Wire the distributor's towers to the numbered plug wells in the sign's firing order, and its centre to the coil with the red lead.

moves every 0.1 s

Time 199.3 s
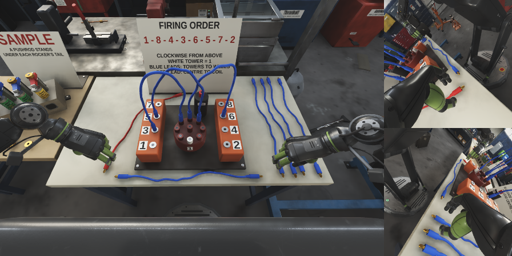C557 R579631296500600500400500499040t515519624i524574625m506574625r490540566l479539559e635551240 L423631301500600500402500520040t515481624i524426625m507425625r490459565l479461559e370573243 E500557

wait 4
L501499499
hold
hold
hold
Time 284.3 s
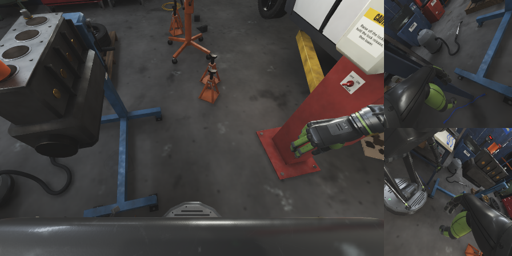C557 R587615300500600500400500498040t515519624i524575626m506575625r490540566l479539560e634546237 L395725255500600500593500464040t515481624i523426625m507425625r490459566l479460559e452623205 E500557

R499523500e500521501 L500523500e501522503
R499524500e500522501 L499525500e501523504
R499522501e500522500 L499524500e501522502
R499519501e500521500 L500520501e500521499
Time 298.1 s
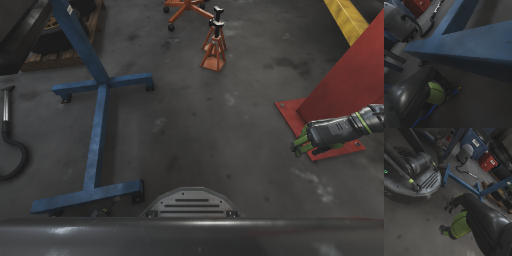C557 R587615301500600500400500498040t515519624i524575626m506575625r490540566l479539560e634546238 L386739269500600500591500457000t514460623i524453625m507450624r490459561l479460555e437629228 E500557

L498503500t502493498m499502499
L497499501i499503499e494499499
L497492500t502495499i499503499m500501499
L497482500t502495499i499502499
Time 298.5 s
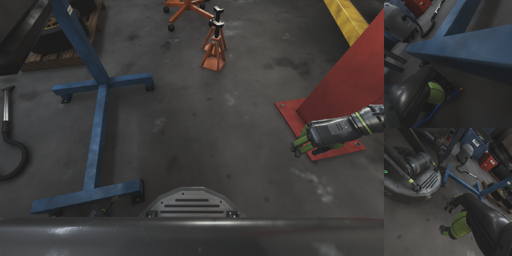C557 R588615301500600500400500498040t515519624i524575626m506575625r490540566l479539560e634546238 L385737269499600500591501458000t514459623i523453625m506450624r490459561l479460555e436628227 E500557

L500475500t501494498m500502499
L501471500t502491497i499501499m499503499
L501468500t502490497i500502499m499504499
L501468500t503489496m500504498r500500499l500500499
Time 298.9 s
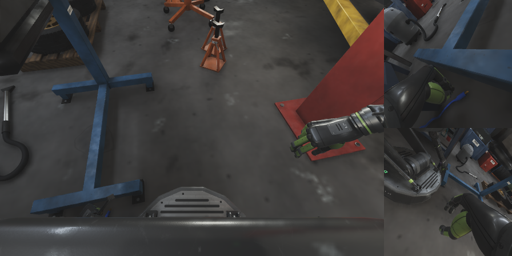C557 R588615301500600500400500498040t515519624i524575626m506575625r490540566l479539560e634546238 L385724269499600500591501458000t513459624i523454624m506450624r490459561l479460555e435625212 E500557

L500470501t503488496i499503498m500504498r500499498l500499499e486487474
L500479501t503487495m500505497l500499499e484489482
Lt502491497i499501499m500504498r500499497l500499498
L500499500t502497499i501498500m500501500
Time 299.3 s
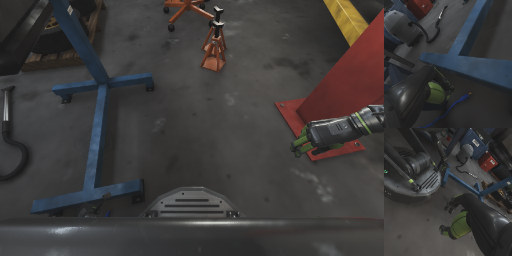C557 R588615301500600500400500498040t515519624i524575626m506575625r490540566l479539560e634546238 L386717269500600500591500458000t513459624i522454624m507451624r490458558l479459553e431621204 E500557

Lt501498499i501498500m499500500r499500499l500500499
Li501497500m499500500r499500501l500501501
Lr500501502l500501502
Lr500501502
L498500501
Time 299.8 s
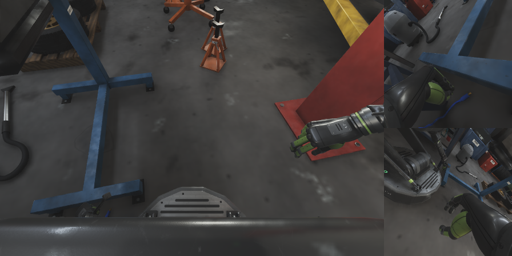C557 R587615301500600500400500498040t515519624i524575626m506575625r490540566l479539560e634546238 L385717269500600500591501458000t513460623i523453624m506450625r490459559l478460554e430621204 E500557

Lt501497499r500500501l501500501
hold
hold
L500503500t501498499i502496501
L501506499t501503500i502491502m501495500r500500502l500500501e496500502
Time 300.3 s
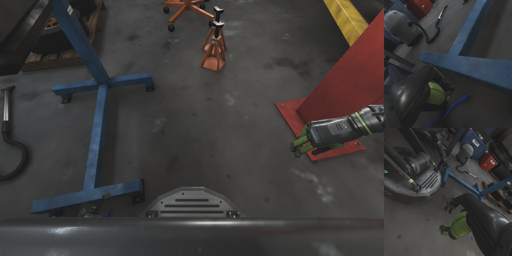C557 R587615301500600500400500498040t515519624i524575626m506575625r490540566l479539560e634546238 L385718269500600500591500458000t514460623i523453625m506450625r490459560l479460555e430621205 E500557

L501510499t501512501i502483502m501486501r500500503l500500502e493501504
L500514499500499500500t501517501i502477502m501482501r500500504e493502508
L501519499500498499500m500485501r500500502l500500502e495504512
L501522499i499489499r500500502l500500502e500506516
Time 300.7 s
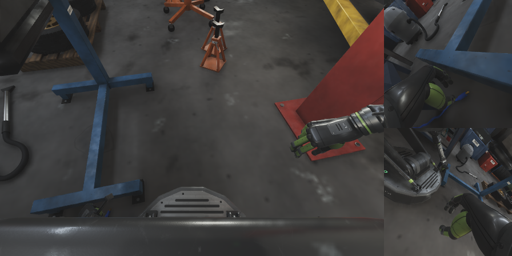C557 R588615301500600500400500498040t515519624i524575626m506575625r490540566l479539560e634546238 L385725269500600500591500459030t515476624i525431627m507432626r490459564l478460557e427622208 E500557

L501523498500498500500r500500502e501507518
L502522498500498500500t501500500i499500499e500507519
L501519499500498500500r500501501l500501501e501506519
L501516499t500499500
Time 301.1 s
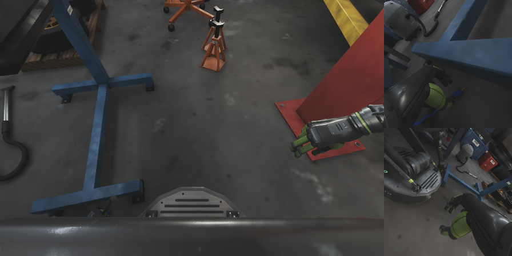C557 R588615301500600500400500498040t515519624i524575626m506575625r490540566l479539560e634546238 L386734268500600501592500462032t515477624i524430626m506430626r490459566l478460559e428625216 E500557

L501512499
L501507499l501500501
hold
L500501500
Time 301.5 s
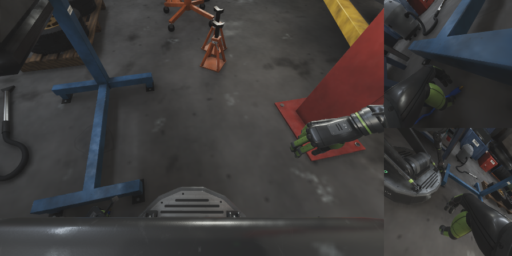C557 R588615301500600500400500498040t515519624i524575626m506575625r490540566l479539560e634546238 L386737268500600501592500462031t515477624i524430626m506430626r490460566l479461560e429626220 E500557

hold
hold
hold
L501503500499499500500t500497499i499503499m500502499
L502507500t501492499i499505499m500505499r500500498l500500498
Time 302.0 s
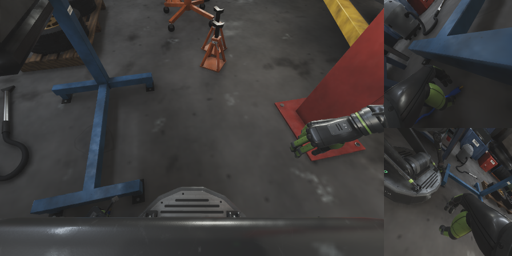C557 R588615301500600500400500498040t515519624i524575626m506575625r490540566l479539560e634546238 L386737268500600500593500462031t515476624i524430626m506430626r490460566l479461560e429626221 E500557

L501509501t500497500i500502500m500502500r499500500l500500499
L500508500t501493499i500504499m500504499r500500498l500500498
L500506500t499503501i500498500m500498500r500500501l500500501
L500504500
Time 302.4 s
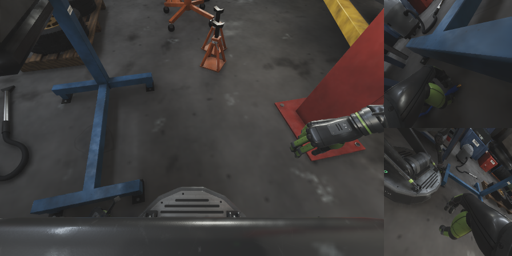C557 R588615301500600500400500498040t515519624i524575626m506575625r490540566l479539560e634546238 L387741268500600500593500462020t516470623i524435625m506434625r490460564l479461558e429627226 E500557

L500503500i500497501
Lr500500501
Lt500501500
hold
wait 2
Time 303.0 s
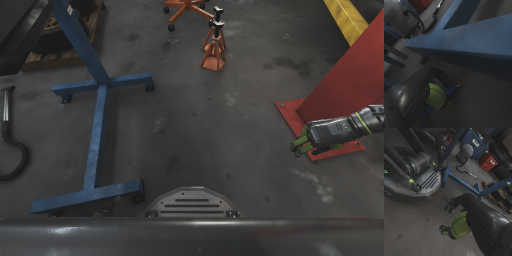C557 R588615301500600500400500498040t515519624i524575626m506575625r490540566l479539560e634546238 L387741268500600500593500462028t515474624i523432626m506432625r490460566l479461560e429627228 E500557

hold
hold
L501500500
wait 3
L500501500
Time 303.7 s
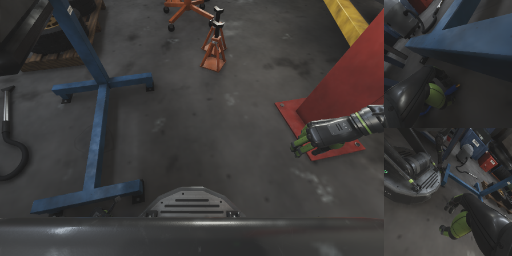C557 R588615301500600500400500498040t515519624i524575626m506575625r490540566l479539560e634546238 L387741268500600500593500463028t515474624i523432626m506432625r490460566l479461560e429627228 E500557

hold
L500501500
hold
L500501500
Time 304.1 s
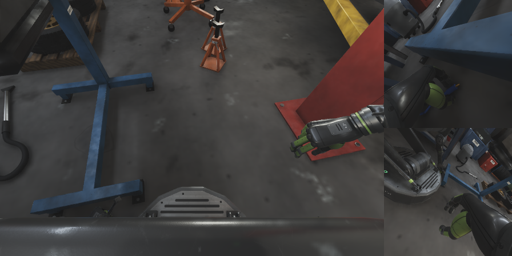C557 R588615301500600500400500498040t515519624i524575626m506575625r490540566l479539560e634546238 L387742268500600500593500463028t515474624i523432626m506432625r490460566l479461560e429628228 E500557

hold
L500501500
L500502500
hold
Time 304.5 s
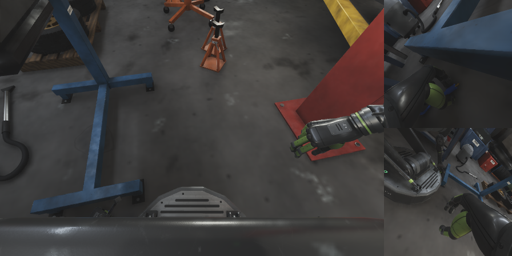C557 R588615301500600500400500498040t515519624i524575626m506575625r490540566l479539560e634546238 L387743268500600500593500462028t515474624i523432626m506432625r490460566l479461560e429628229 E500557

hold
L499501500
hold
L500501500
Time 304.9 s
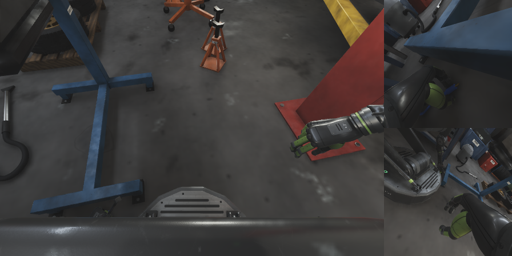C557 R588615301500600500400500498040t515519624i524575626m506575625r490540566l479539560e634546238 L387743268500600500593500462028t515474624i523432626m506432625r490460566l479461560e429628230 E500557

L500501500
L500500500
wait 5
Lt501499500i500502500m500501500
Lt500495500i500505500m500504500
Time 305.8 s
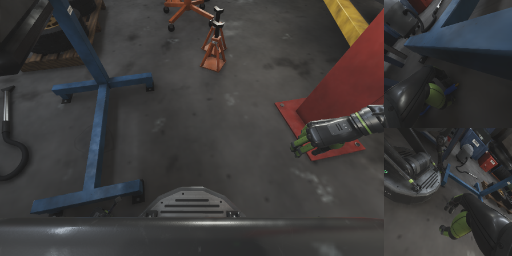C557 R587615301500600500400500498040t515519624i524575626m506575625r490540566l479539560e634546238 L387743268500600500593500462028t515475624i523432626m506432625r490460566l479461560e429628230 E500557

Li500505500
L500499500t500495500i500506500m500504500
Lt500494500i500506500m500504501
L500500501t500495500i500506500m500504500
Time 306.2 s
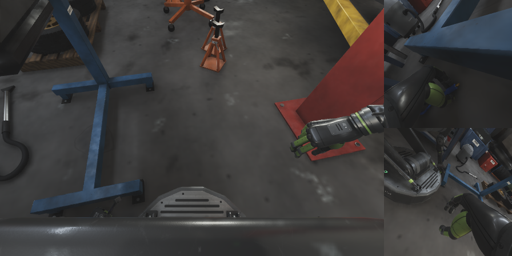C557 R588615301500600500400500498040t515519624i524575626m506575625r490540566l479539560e634546238 L387743267500600500593500463017t515470625i524439626m506437625r490460566l479461560e429628230 E500557

Lt500495500i500506500m500505500
Lt500495500i500502500m500506500
Lt500499499
Lt501494498i500504499m500501499
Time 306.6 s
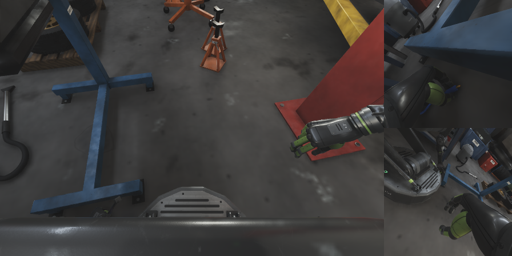C557 R587615301500600500400500498040t515519624i524575626m506575625r490540566l479539560e634546238 L387743268500600500593500463012t515468625i524441626m506441626r490460566l479461560e429628230 E500557

Lt501489497i499507498m500502498r500500498l500500498
Lt502484495i499508497m499504496r500500497
Li498508497m499506497l501500497
Lr500500497
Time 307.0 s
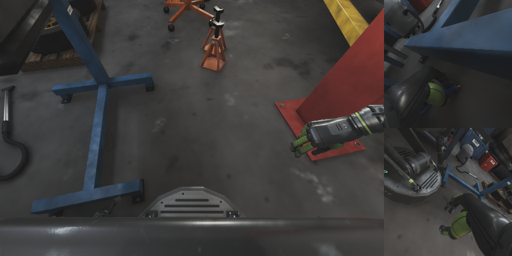C557 R588615301500600500400500498040t515519624i524575626m506575625r490540566l479539560e634546238 L387743268500600500593500462010t515467624i524442626m506440625r490460564l479461558e429628230 E500557

Li498509497r500500497l501499498
Ll501500498
Lr500500497l500500498
hold
Lr500499497l500500498
hold
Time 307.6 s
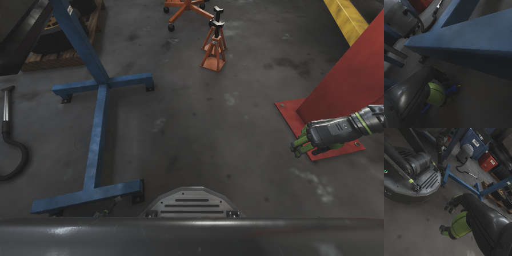C557 R588615301500600500400500498040t515519624i524575626m506575625r490540566l479539560e634546238 L387743268500600500593500462010t515467624i524442626m506441625r490460559l479460554e429628230 E500557

Lr500499498l500499498
hold
hold
L501497500t502483495i498510497m500507497r499499499l500499499
L501494500t503477492i497513495m500510496
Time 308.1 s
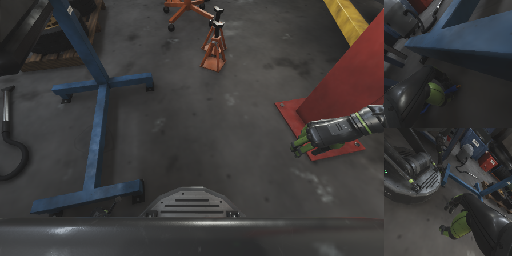C557 R588615301500600500400500498040t515519624i524575626m506575625r490540566l479539560e634546238 L387742268500600500593500462010t515466624i524443626m506441625r490459557l478459552e429628229 E500557

L502489500m500511495
L502485500t503476491i497514494r500498499
L504479501
L504473501
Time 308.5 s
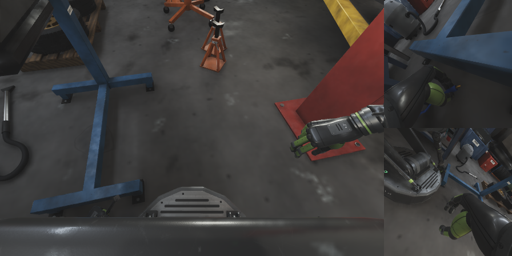C557 R588615301500600500400500498040t515519624i524575626m506575625r490540566l479539560e634546238 L388734268500600500593500463009t514466625i524443626m507441625r490457556l478458551e431626219 E500557

L506469501e491488466
L507468502e486486469
L507469502
L506471502
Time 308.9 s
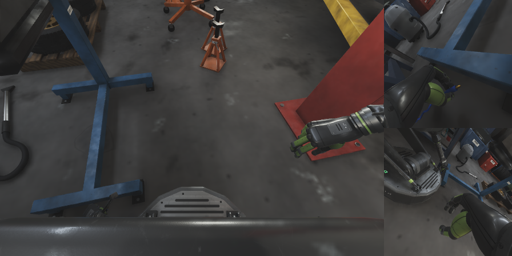C557 R588615301500600500400500498040t515519624i524575626m506575625r490540566l479539560e634546238 L391720268500600500593500463009t514466625i524443626m507441625r490457556l478459551e428621206 E500557

L504478501
L502487501
L501494501
hold
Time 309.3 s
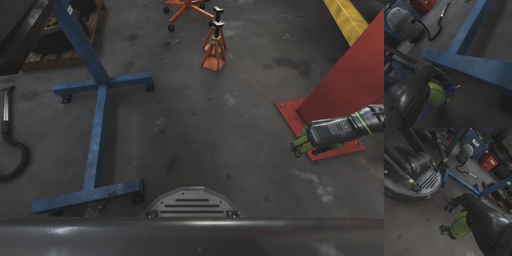C557 R588615301500600500400500498040t515519624i524575626m506575625r490540566l479539560e634546238 L392715269500600500593500463009t514466625i524443626m507441625r490457556l478459551e427619202 E500557

hold
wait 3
R500498501 L500498500
R500495501e500494499 L500495500e498494499
R499491500e500490500 L499492500e498490500
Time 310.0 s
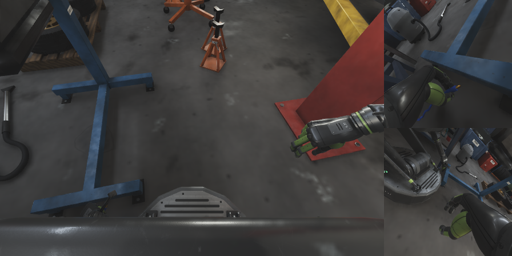C557 R588615301500600500400500498040t515519624i524575626m506575625r490540566l479539560e634546238 L392715269500600500593500463009t514466625i524443626m507441625r490457556l478459551e427619201 E500557

R499488500e500487499 L499489500t505476491i498512495e499487500
R500485501e500485500 L500486500e500484500
R500481501e500481500 L500482500e500481500
R499479501e500479500 L500479500e500479499
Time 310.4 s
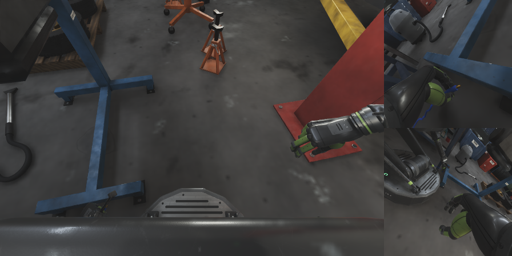C557 R588615301500600500400500498040t515519624i524575626m506575625r490540566l479539560e634546238 L392715269500600500593500463009t515466625i525443626m507441625r490457556l478459551e427619202 E500557

R499476500e500478499 L500476500e500478498
R500473500e500477498 L500474500e499477496
R500476501e500478499 L500476501e499478498
R499479500e500479500 L499479500e500479499
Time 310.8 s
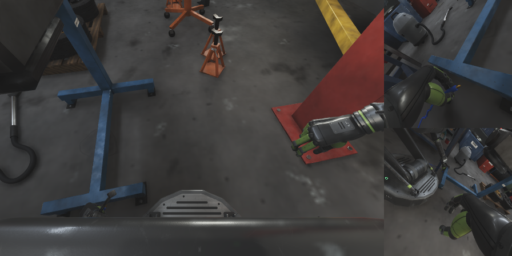C557 R588614301500600500400500498040t515519624i524575626m506575625r490540566l479539560e634545238 L393713269500600500593500463009t515466625i525443626m507441625r490457556l478459551e426618201 E500557

R499479501e500479500 L499480500e500479500
R500479501e500479500 L500480500e500479500
R500480501e500479500 L500480501e500480500
R499478501e500479499 L500479501e500479499
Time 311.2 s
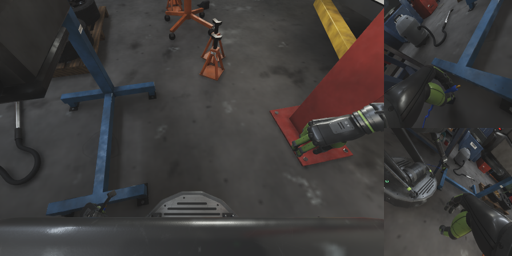C557 R588614301500600500400500498040t515519624i524575626m506575625r490540566l479539560e634544238 L392714269500600500593500463009t515466625i525443626m507441625r490457556l478459551e426617201 E500557

R499479500e500479499 L500480500e500479500
R499479500e500479499 L500480500e500479500
R500480501e500479500 L500480501e501480500
R500479501e500479500 L499478501e500479499
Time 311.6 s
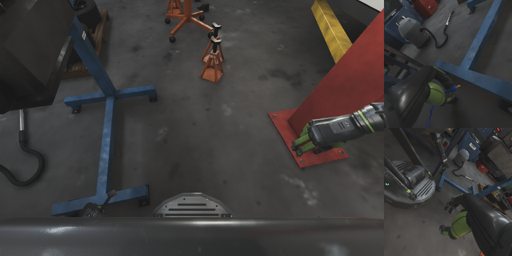C557 R588614301500600500400500498040t515519624i524575626m506575625r490540566l479539560e634545238 L392714269500600500593500463009t515466625i525443626m507441625r490457556l478459551e426618201 E500557

R499479501e500479499 L499479500e500479499
R499480501e500479500 L500481500e500480500
R499480501e500480500 L500482500e501480500
R500478500e500479499 L500479501e500479499
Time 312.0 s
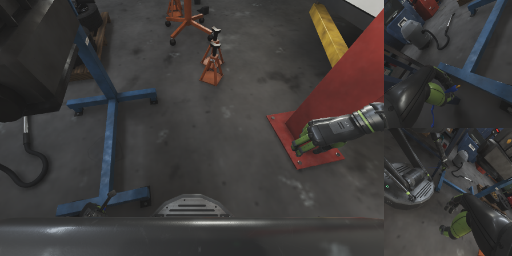C557 R587614301500600500400500498040t515519624i524575626m506575625r490540566l479539560e634545238 L392714269500600500593500463009t515466625i525443626m507441625r490457556l478459551e426618201 E500557

R500478500e500479499 L500478500e500479499
R499480501e500479500 L500480500e500479499
R499481501e500480500 L499481500e500480500
R499480501e500480500 L499481501e500480500
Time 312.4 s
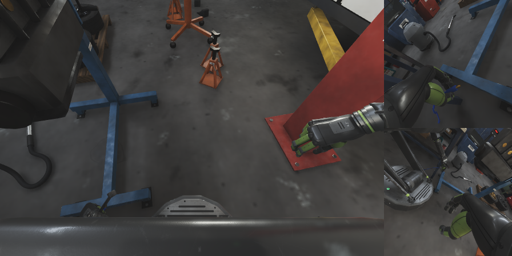C557 R587614301500600500400500498040t515519624i524575626m506575625r490540566l479539560e634545238 L392714269500600500593500463009t515466625i525443626m507441625r490457556l478459551e426618201 E500557

R500479501e500480499 L500479501e500480499
R499479501e500480499 L500480501e500480499
R499480500e500480500 L500481500e500480500
R499480501e500479500 L499480500e500479500
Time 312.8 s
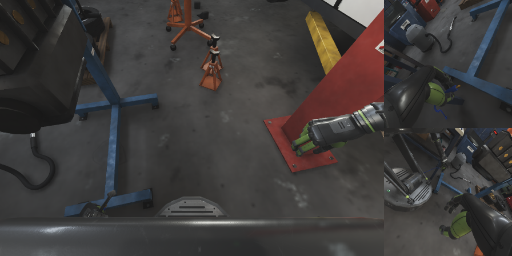C557 R587613301500600500400500498040t515519624i524575626m506575625r490540566l479539560e634545237 L392713269500600500593500463009t515466625i525443626m507441625r490457556l478459551e426618201 E500557

R500479501e500479500 L499479500e500479499
R500480501e500480500 L500480500e500480500
R499480500e500480500 L500481501e500480500
R499480501e500480500 L500481501e500480500
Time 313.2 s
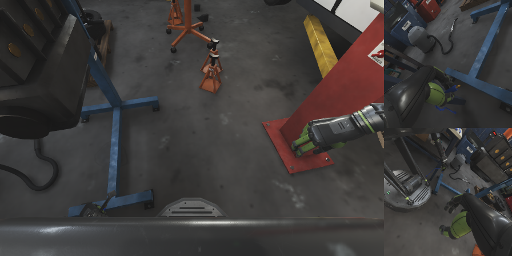C557 R587614301500600500400500498040t515519624i524575626m506575625r490540566l479539560e634545237 L392714269500600500593500463009t515466625i525443626m507441625r490457556l478459551e426618201 E500557

R499480501e500480500 L499480501e501480500
R499480501e500480500 L499480500t505476490e501480500
R499479501e500479500 L500480500e500479500
R500478501e500479500 L500479500e500479499
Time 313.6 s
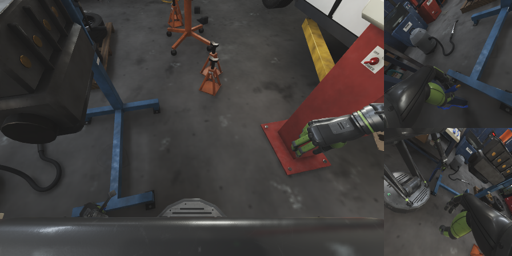C557 R587614301500600500400500498040t515519624i524575626m506575625r490540566l479539560e634545237 L392714269500600500593500463009t516466624i525443626m507441625r490457556l478459551e426618201 E500557

R500479501e500480500 L499479501e500479499
R499479501e500480500 L499480500e500479500
R499480501e500479500 L500481501e500479501
R499482501e500479501 L500482501e501480502
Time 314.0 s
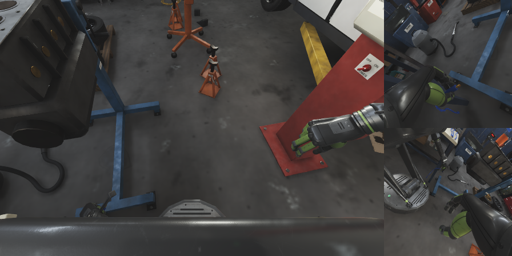C557 R587614301500600500400500498040t515519624i524575626m506575625r490540566l479539560e634545237 L392714269500600500593500463009t516466624i525443626m507441625r490457556l478459551e426618201 E500557

R499484501e500481501 L500484501e501481503
R499488501e500486501 L500488500e501486501
R500492501e500491500 L500492500e500491500
R500494500 L499495500e500495499
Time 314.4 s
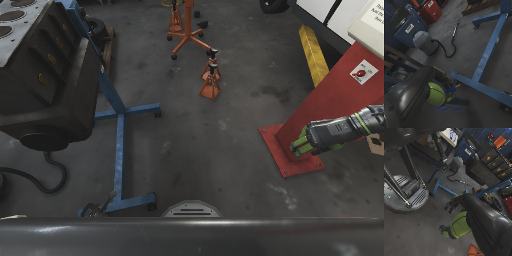C557 R588616301500600500400500498040t515519624i524575626m506575625r490540566l479539560e634546238 L393715268500600500593500463009t516466624i525443626m507441625r490457556l478459551e427619201 E500557

R499496501
hold
hold
hold
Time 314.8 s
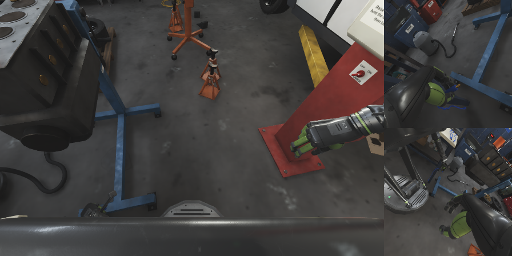C557 R587616301500600500400500498040t515519624i524575626m506575625r490540566l479539560e634546238 L392715269500600500593500463009t516466624i525443626m507441625r490457556l478459551e427619201 E500557

hold
R499496500 L500497500
R499489500e500490499 L500490500e500490499
R499481501e500482500 L499481500e500481500
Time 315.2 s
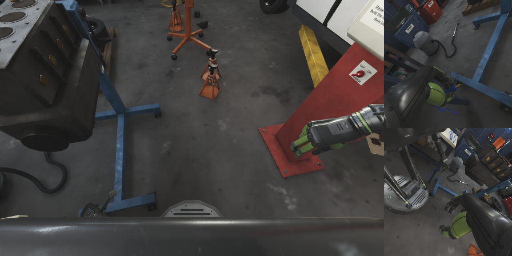C557 R587615300500600500400500498040t515519624i524575626m506575625r490540566l479539560e634545238 L393715268500600500593500463009t516466624i525443626m507441625r490457556l478459551e427618201 E500557

R500475501e500477500 L499476501e499476499
R499474501e500477499 L499474501e499477497
R499477501e500479500 L500477501t504477491i496514495e500479498
R499480500e500481500 L500480500e500480500
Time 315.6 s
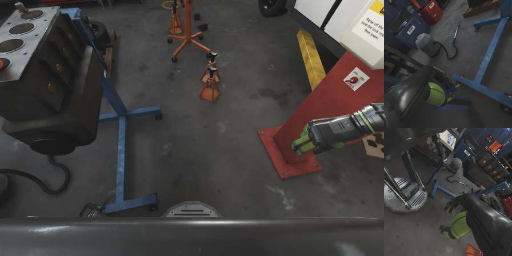C557 R587614301500600500400500498040t515519624i524575626m506575625r490540566l479539560e634545237 L392713268500600500593500463009t516466624i525443626m507441625r490457556l478459551e426618200 E500557

R499484500e500482501 L500485501e501482503
Re500488502 L499492501e501489504
hold
hold
